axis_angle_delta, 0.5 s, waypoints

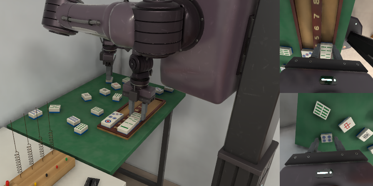R 632 -228 36, 0 0 -100, -58 81 0, 52. L 303 -37 32, 0 0 -100, -99 -17 0, 39. Base. Camera -237 686 568, 53 -72 -44, -78 -62 6

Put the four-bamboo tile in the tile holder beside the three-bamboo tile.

right position: 0.0 0.0 -1.5; rotation: -0.48 -0.86 -0.18 0.1
left position: -0.1 0.3 -0.5; rotation: -0.68 -0.51 0.52 0.1; gripper: 3.0
base: 0.0 0.0 0.0
